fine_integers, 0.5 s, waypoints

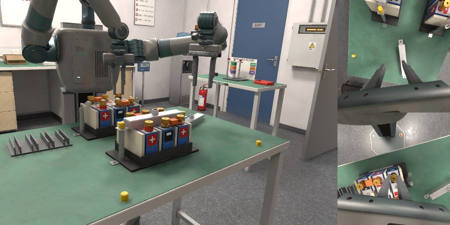R 307 74 146, -1 1 -100, 19 98 1, 23. L 505 383 203, 0 0 -100, -84 -53 0, 60. Base. Camera 1440 -287 378, -85 46 -26, 47 88 5
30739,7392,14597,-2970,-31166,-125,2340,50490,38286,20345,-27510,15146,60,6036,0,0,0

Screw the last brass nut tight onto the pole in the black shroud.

30768,7374,14698,3456,-31161,-17,3540,50495,38295,20339,-27507,15144,48,6036,18,-62,-3
